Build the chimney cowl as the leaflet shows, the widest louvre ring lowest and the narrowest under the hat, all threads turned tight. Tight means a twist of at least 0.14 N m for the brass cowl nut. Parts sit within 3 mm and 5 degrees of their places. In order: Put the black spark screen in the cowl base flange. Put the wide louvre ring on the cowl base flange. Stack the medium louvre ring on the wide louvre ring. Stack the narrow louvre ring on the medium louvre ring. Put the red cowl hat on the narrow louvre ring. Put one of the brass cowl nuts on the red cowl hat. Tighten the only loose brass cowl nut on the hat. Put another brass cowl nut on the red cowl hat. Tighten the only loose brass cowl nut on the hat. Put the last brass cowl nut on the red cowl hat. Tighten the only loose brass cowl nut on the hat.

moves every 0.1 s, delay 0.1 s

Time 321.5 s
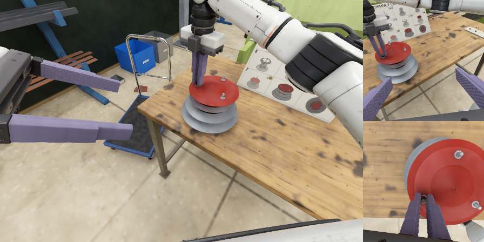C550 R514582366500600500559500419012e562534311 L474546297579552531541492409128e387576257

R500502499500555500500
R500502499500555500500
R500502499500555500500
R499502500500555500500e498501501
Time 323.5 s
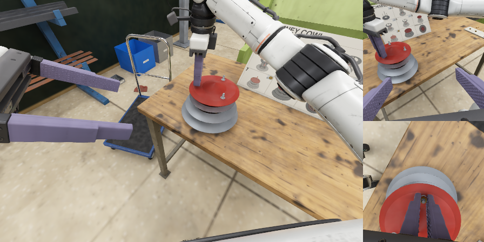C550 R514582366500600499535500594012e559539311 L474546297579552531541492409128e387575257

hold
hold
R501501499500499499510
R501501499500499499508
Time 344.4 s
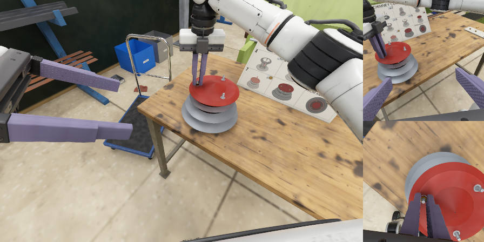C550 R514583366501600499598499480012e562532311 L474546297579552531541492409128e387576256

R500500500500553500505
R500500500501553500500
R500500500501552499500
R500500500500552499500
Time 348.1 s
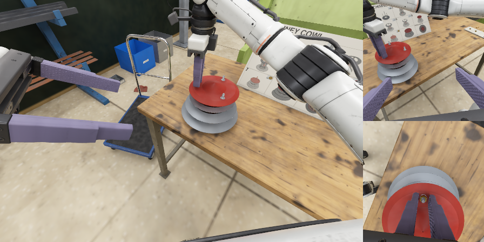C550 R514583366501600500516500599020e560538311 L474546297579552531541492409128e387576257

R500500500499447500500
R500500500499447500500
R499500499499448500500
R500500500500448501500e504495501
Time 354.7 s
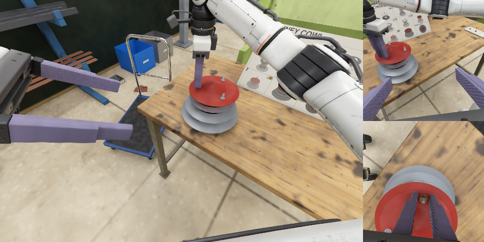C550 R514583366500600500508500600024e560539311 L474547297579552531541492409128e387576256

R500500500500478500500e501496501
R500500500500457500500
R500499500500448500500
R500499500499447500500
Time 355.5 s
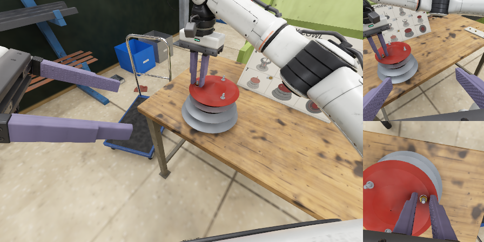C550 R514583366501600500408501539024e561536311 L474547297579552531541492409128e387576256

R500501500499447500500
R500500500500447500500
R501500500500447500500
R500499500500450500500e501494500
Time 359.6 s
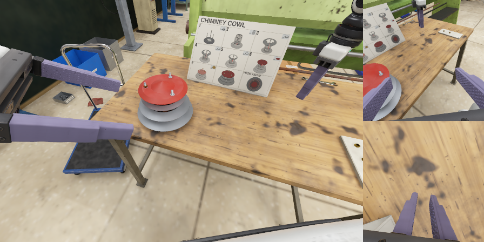C550 R606586351497600496424495436024e621533282 L474546297579552531541492409128e387576257

L499500500 B500500472
R499500501 B500500488
R498500501 L498500500
hold
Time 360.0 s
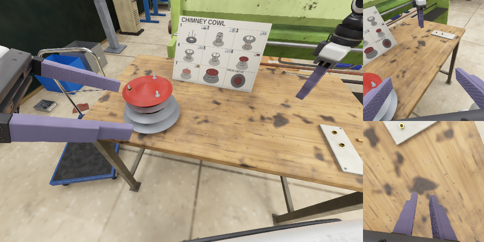C550 R606585352497600496424495436024e621533282 L474546297579552531541492409128e387576257

hold
hold
R506503498
R513506495500501500500
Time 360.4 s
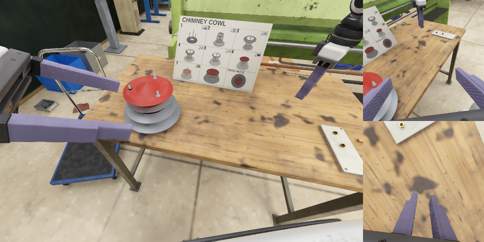C550 R607586351497600495424495436024e621534282 L474546297579552531541492409128e387576257

R524510491
R533513487501502500500
R540515484
R543515482501502500500
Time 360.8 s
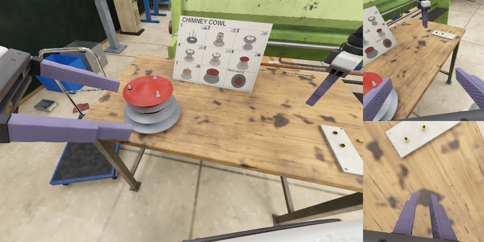C550 R620591346497600496422495438024e626536274 L474546297579552531541492409128e387576257

R543514481501503499500
R543513480501503498500
R541511480502502498500
R537509481502502498500
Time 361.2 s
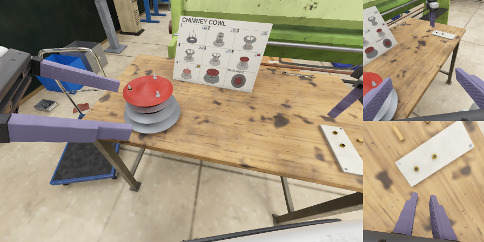C550 R639597337498600498420498441024e632537264 L474546297579552531541492409128e387576257

R527506485
R516504491501501499500
R507501496
R502500499
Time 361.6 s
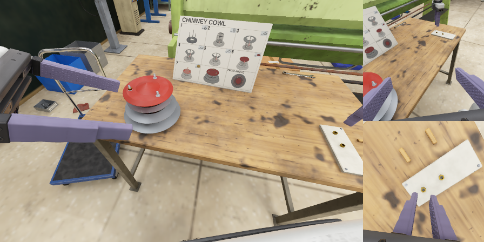C550 R648599333500600500419500442024e634537259 L474546297579552531541492409128e387576257

hold
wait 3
R499500500
R499500501
hold
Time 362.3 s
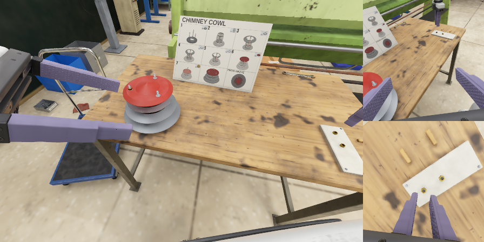C550 R647599333500600500419500442024e634537259 L474546297579552531541492409128e387576257

R500500500
hold
hold
R500504500500501500500
R500509500500502500500
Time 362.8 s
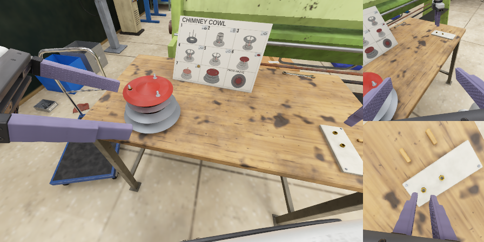C550 R647600333500600500418500442024e634537259 L474546297579552531541492409128e387576257

R500516499500502500500
R500522499500503500500
R500524500500504500500
R500523500500503500500
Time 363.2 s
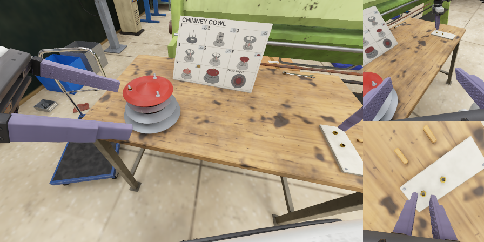C550 R647609333500600500416500446024e634538259 L474546297579552531541492409128e387576257

R500518500500502500500
R500513500
R500508500
R500505500
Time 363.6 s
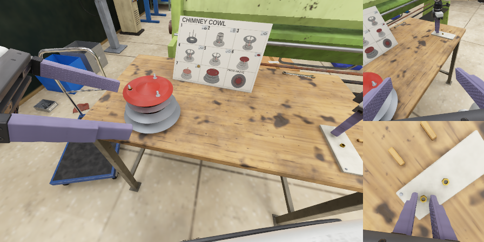C550 R647615333500600500415500448024e633540260 L474546297579552531541492409128e387576257

hold
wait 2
R500499500500500500484
hold
R500500500
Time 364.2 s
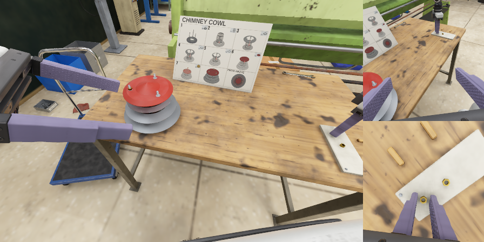C550 R647615333500600500415500448022e633540260 L474546297579552531541492409128e387576257

hold
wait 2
R500498500
R500494500
R499486501
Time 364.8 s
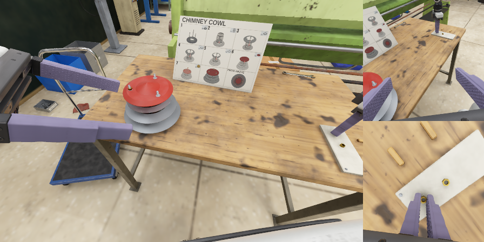C550 R647615333500600500415500448012e633539259 L474546297579552531541492409128e387576257

R497479501500499500500
R492476503500495500500
R484477506500491499500
R475481510499487499500
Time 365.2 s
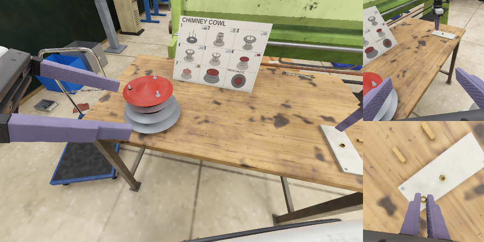C550 R645606334500600500417500444012e633538260 L474546297579552531541492409128e387576257

R468484512499484500500e496496513
R464485513499482500500e495495515
R463486512499481500500e494497516
R462486512498481500500e493499517
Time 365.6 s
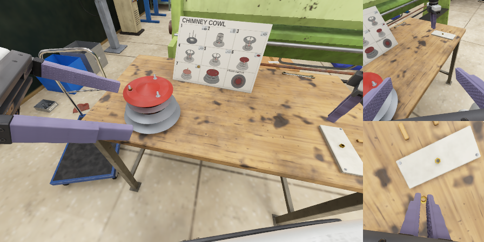C550 R630599339501600499434500425012e631537266 L474547297579552531541492409128e387576256

R462487511498481500500e492498518
R461487511499481500500e491497517
R461487510499482501500e489497518
R461488509499482501500e489498518
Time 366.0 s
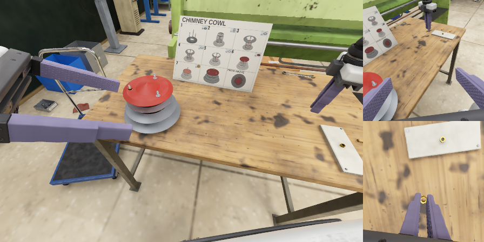C550 R613592344502600498459499409012e627536274 L474546297579552531541492409128e387576257

R460488509499481500500e487496519
R459488508499481501500
R459489507499482501500
R459490507499482501500
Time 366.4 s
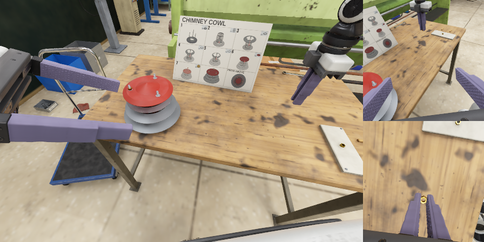C550 R595587347502600497487497401012e621534282 L474546297579552531541492409128e387576257

R459490506499481501500
R458491506500481501500
R458491505500482501500
R458491504500482501500e479493519
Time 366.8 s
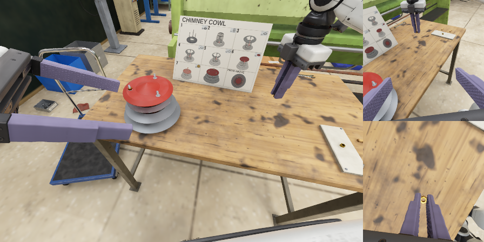C550 R577582350503600496516496401012e612533291 L474546297579552531541492409128e387576257

R458492504500481501500e478493518
R458493503500481502500e477493517
R458493503499482502500e476493516
R458492503500482501500e476489514
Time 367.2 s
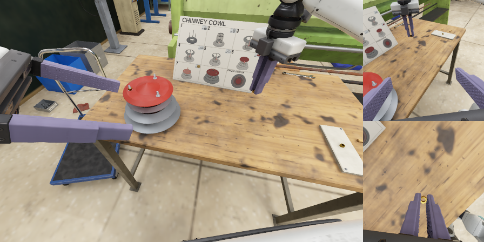C550 R558578351502600496543496410012e602529299 L474546297579552531541492409128e387575257

R458493501500481501500e475488513
R458494501500481501500
R458495501500482501500
R459495501501482501500
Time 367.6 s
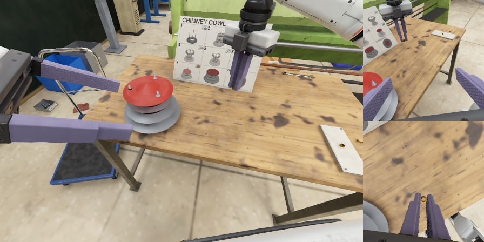C550 R539576352502600497567496426012e589526305 L474546297579552531541492409128e387576257

R459495500501481502500
R459495500501482502500
R459496500500482501500e467493507
R460496499500481501500
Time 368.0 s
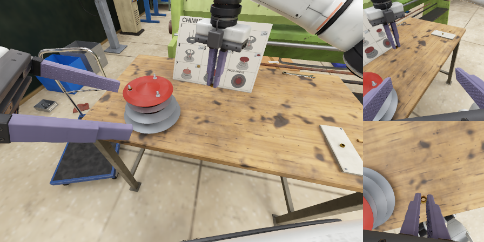C550 R521574352501600498586498448012e575524308 L474546297579552531541492409128e387576257

R460495499501481501500
R460496499501482501500
R461496500501482501500
R461496500501481501500
